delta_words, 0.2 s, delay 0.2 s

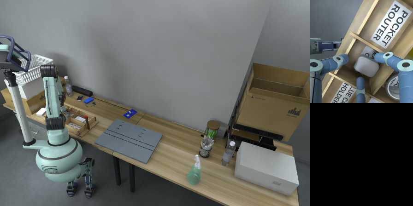R -829 1252 1397, -17 98 -6, 42 13 90, 57, tips 0 -35 145, 33 18 147, -33 17 147. Base. Camera 1329, 2 60 80, 100 -4 0

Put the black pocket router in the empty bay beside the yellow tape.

R up 4 open 2t500497502i501501500m501501500
